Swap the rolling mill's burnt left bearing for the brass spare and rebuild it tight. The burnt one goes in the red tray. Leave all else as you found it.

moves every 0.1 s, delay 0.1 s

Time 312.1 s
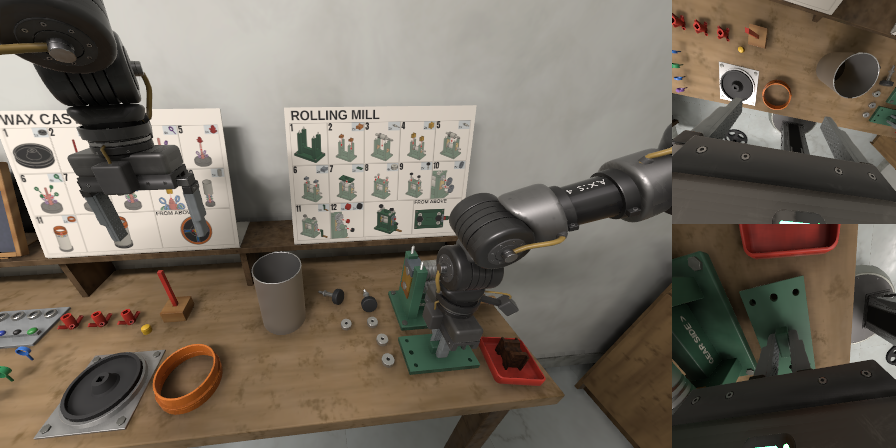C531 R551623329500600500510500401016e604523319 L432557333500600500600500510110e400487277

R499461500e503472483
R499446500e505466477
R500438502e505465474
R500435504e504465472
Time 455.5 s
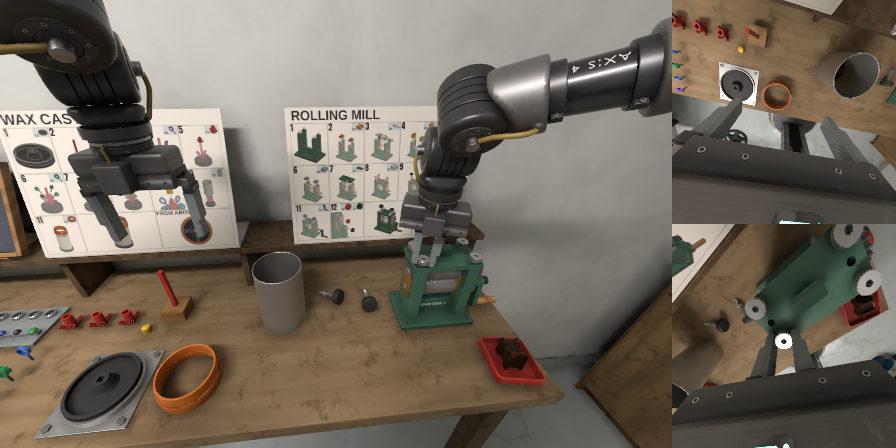C531 R542583349500600500594500467021e587496306 L432557333500600500600500510110e400487277

hold
R500500500500525500500
R500500500500550500500
R500500500500566500500
R500500500500567500500
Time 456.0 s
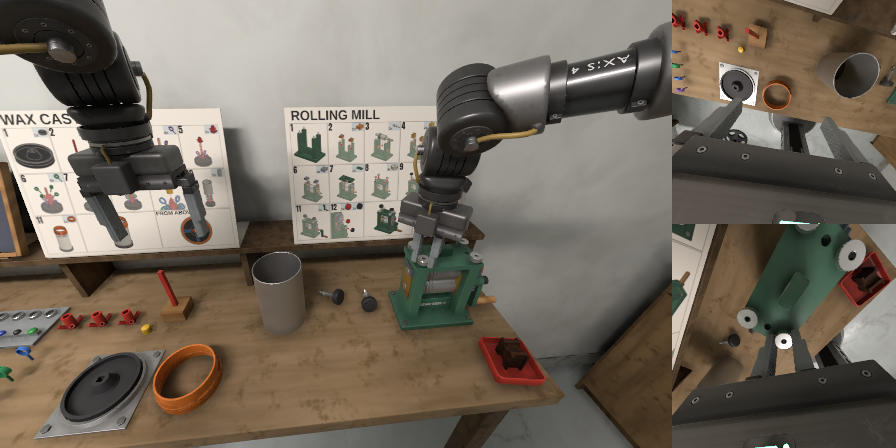C531 R542583349500600500565500424021e589498308 L432557333500600500600500510110e400487277

R500500500500567500500e504508506
R500500500500567500500
R500500500500567500500
R500500500500567500500
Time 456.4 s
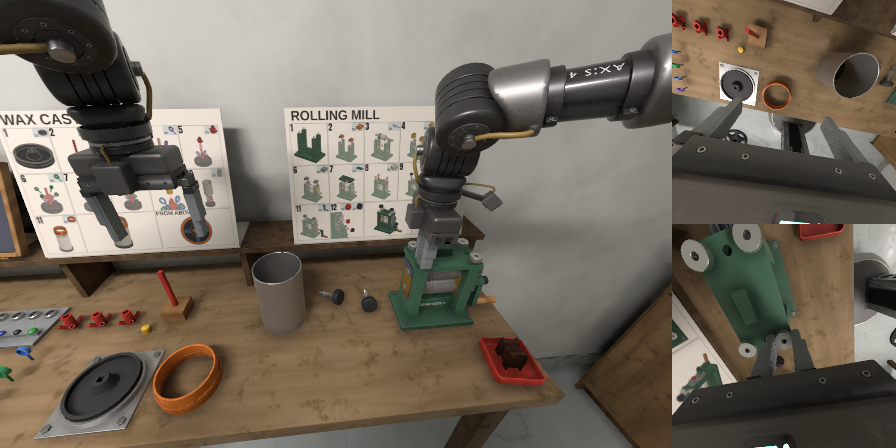C531 R542584349500600500492500400021e590501310 L432557333500600500600500510110e400487277

R500500500500567500500e501501501
R500500500500567500500e499498498
R500500500500567500500
R500500500500567500500e500498498
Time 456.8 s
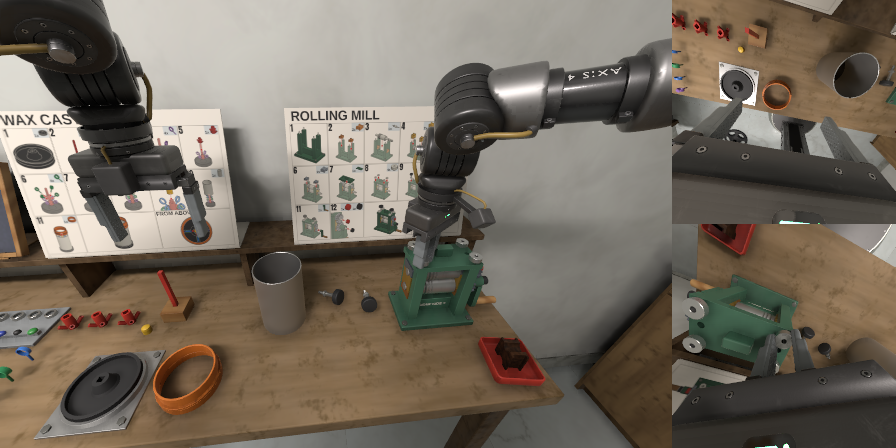C531 R542584350500600500417500444021e591502311 L432557333500600500600500510110e400487277

R500500500500567500500
R500500500500567500500e500499500
R500500500500567500500e500499499
R500500500500567500500
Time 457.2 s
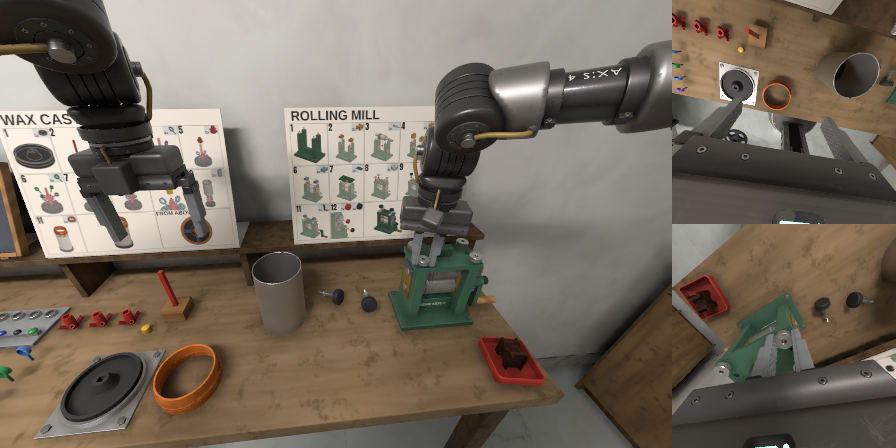C531 R542584350500600500405500530021e591503311 L432557333500600500600500510110e400487277

R500500500500567500500e500500500
R500500500500567500500e499498499
R500500500500567500500
R500500500500567500500e499500500
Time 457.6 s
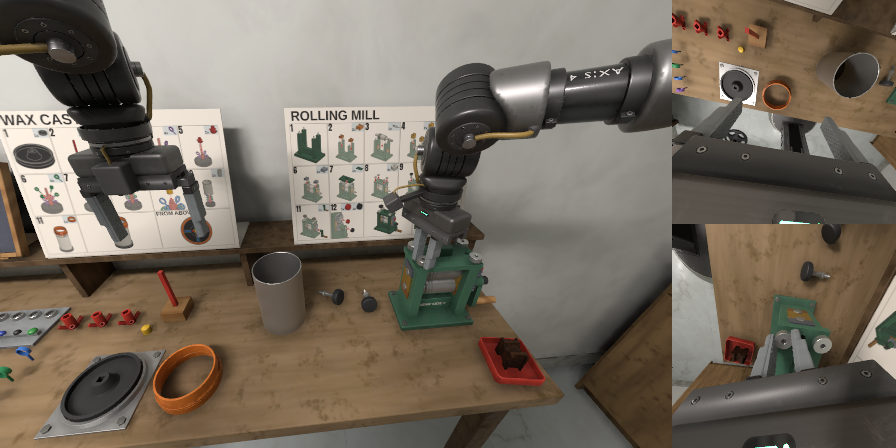C531 R542584350500600500464500593021e591502311 L432557333500600500600500510110e400487277

R500500500500567500500e499499499
R500500500500566500500
R500500500500567500500e499498499
R500500500500567500500
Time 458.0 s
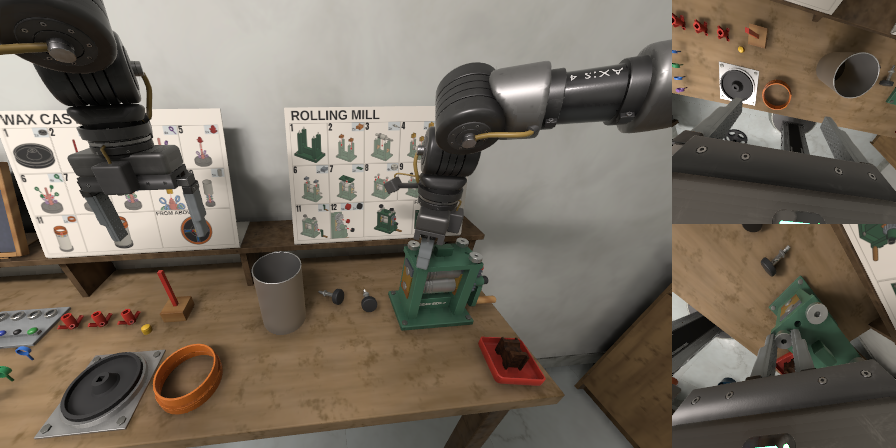C531 R542584350500600500551500586021e591503311 L432557333500600500600500510110e400487277

R500500500500567500500e500501501
R500500500500562500500
R500500500500542500500
R500500500500519500500
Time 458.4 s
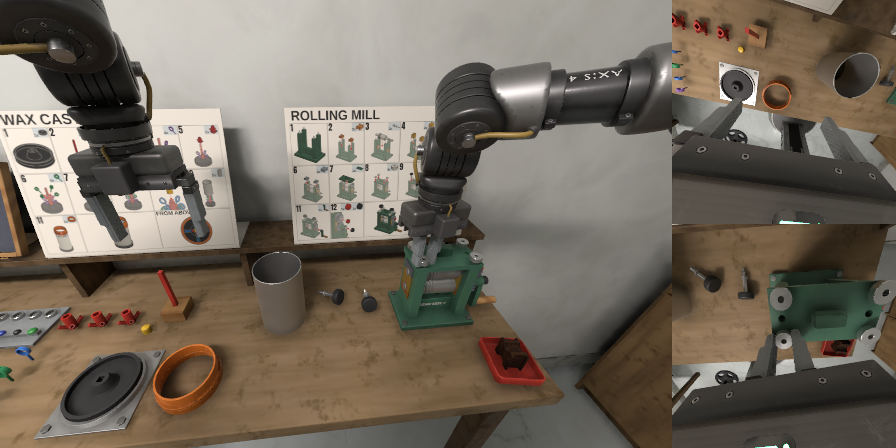C531 R542584349500600500598500518021e592503312 L432557333500600500600500510110e400487277

hold
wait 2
R500500500500500500513
hold
hold
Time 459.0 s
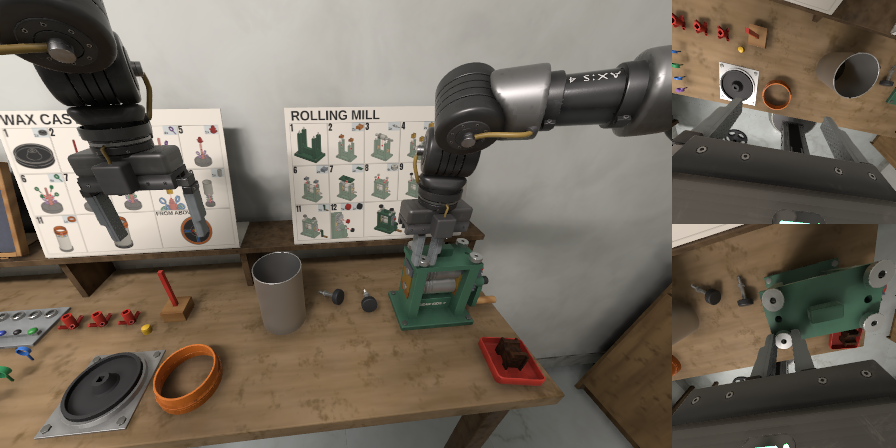C531 R542584349500600500600500510021e592504312 L432557333500600500600500510110e400487277

hold
R500500500
hold
R500500500500486500500
R500500500500462500500e497494496
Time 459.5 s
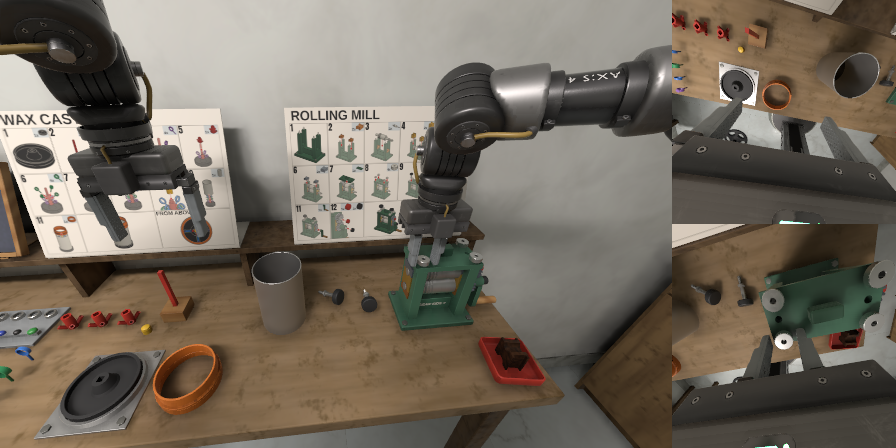C531 R542584350500600500600500510034e592504312 L432557333500600500600500510110e400487277

R500500500500443500500
R500499500500434500500
R500500499500433500500e495491494
R500500500500433500500
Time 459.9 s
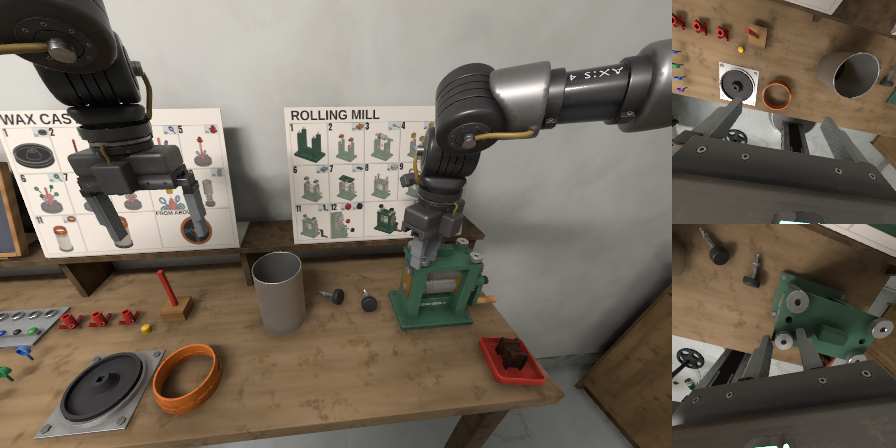C531 R542584350500600500574500568034e591502311 L432557333500600500600500510110e400487277

R500500500500434500500
R500499500500433500500
R500499500500433500500e499497498
R500500500500434500500
